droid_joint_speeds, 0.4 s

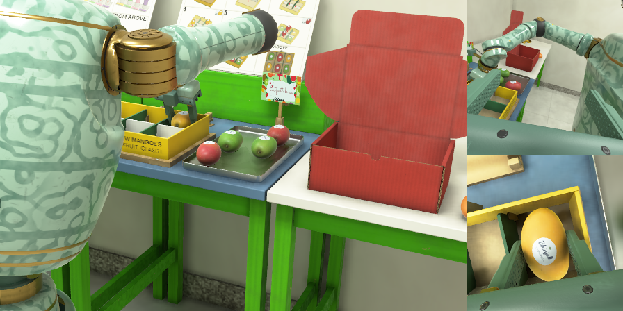R joints 110 27 -110 97 -132 80 60, 603 -126 839, 37 -4 -93, -12 -99 0, 53. L joints 31 42 22 134 -76 93 -54, 346 195 1117, 2 -100 -7, -100 -2 0, 110. Torso joints 217. Base. Camera -939 -695 1334, 91 25 -34, 28 -96 4

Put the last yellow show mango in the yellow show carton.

[-0.12, -0.03, -0.03, -0.06, -0.08, -0.08, 0.06, 0.56, 0.00, 0.00, 0.00, 0.00, 0.00, 0.00, 0.00, 0.00, 0.000, 0.000, 0.000, 0.000]
